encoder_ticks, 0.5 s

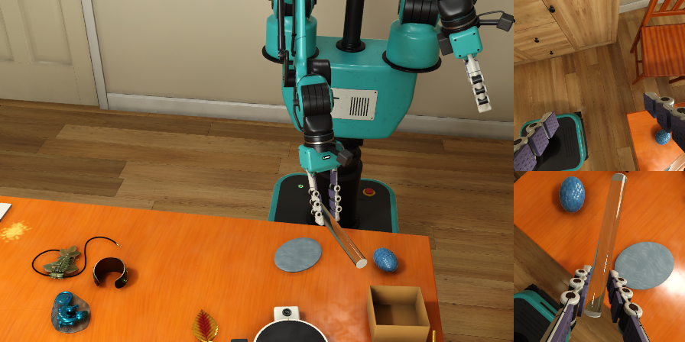R joints -10 48 140 7 71 -21, 671 -35 812, 29 18 -94, 50 -87 -1, 24. L joints -4 20 106 -25 91 93, 569 252 1076, 0 42 -91, 100 0 0, 116. Torso joints 120. Camera 1697 -52 1659, -80 -11 -59, -14 99 0
1935,2591,3642,2132,2857,1807,24,2006,2277,3252,1764,3089,3111,116,120

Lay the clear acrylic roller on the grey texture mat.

1972,2614,3649,2058,2841,2015,0,2006,2277,3252,1764,3089,3111,116,120
